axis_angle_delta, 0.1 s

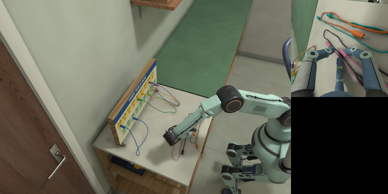R 449 162 25, -6 -76 -64, 5 64 -77, 29, tips 0 -22 146, 17 15 146, -19 11 147. Base. Camera 259 963 1198, 33 -59 -73, -90 -43 -6

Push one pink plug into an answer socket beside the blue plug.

position: -0.2 0.0 -0.8; rotation: -0.14 -0.92 0.36 0.2; gripper: 2.8; thumb: 0.0 0.0 0.0; index: 0.1 -0.3 0.1; middle: 0.0 0.0 0.0
base: 0.0 0.0 0.0
